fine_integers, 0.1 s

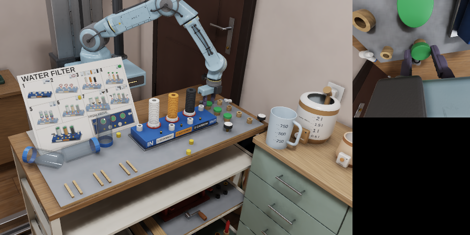R 513 372 845, -1 0 -100, 1 -100 0, 36. Base. Camera 1547 -616 1584, -69 52 -51, 58 81 5
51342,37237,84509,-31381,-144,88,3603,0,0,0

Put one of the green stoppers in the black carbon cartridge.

51342,37237,85208,-31380,-144,87,25,0,0,0
